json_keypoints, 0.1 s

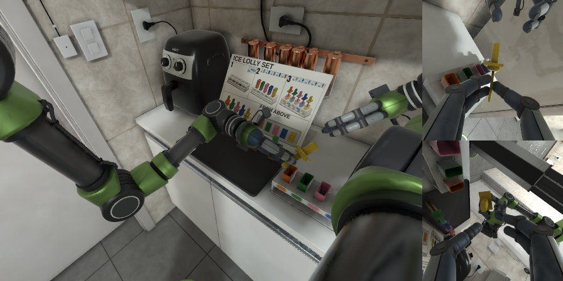R 640 3 1171, -80 45 -41, -60 -46 66, 36, tips 0 -27 146, 12 26 146, -12 26 147. L 547 34 1097, 44 -79 -42, -46 -60 65, 0, tips 0 6 145, 12 -10 147, -12 -10 147. Base. Camera 218 -169 1489, 36 66 -66, 83 -54 -9
{"right": {"points": [735.1, -51.0, 1219.7, 656.3, 15.7, 1152.5, 622.9, -10.1, 1189.5], "thumb": [0.0, -27.1, 145.6], "index": [11.5, 25.9, 146.5], "middle": [-11.5, 26.3, 146.7]}, "left": {"points": [493.9, 129.6, 1147.6, 542.0, 28.4, 1103.4, 551.3, 40.5, 1090.3], "thumb": [0.0, 6.4, 144.8], "index": [11.5, -9.7, 146.6], "middle": [-11.5, -9.9, 146.5]}, "base": [0.0, 0.0, 0.000]}

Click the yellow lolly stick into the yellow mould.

{"right": {"points": [735.1, -51.1, 1219.7, 656.2, 15.5, 1152.7, 623.0, -10.1, 1189.4], "thumb": [0.0, -27.2, 145.5], "index": [11.5, 26.0, 146.4], "middle": [-11.5, 25.8, 146.6]}, "left": {"points": [491.0, 136.8, 1130.7, 544.6, 30.0, 1115.8, 556.1, 39.6, 1102.5], "thumb": [0.0, -3.3, 140.5], "index": [11.5, -0.7, 142.6], "middle": [-11.5, -0.9, 142.5]}, "base": [0.0, 0.1, 0.000]}
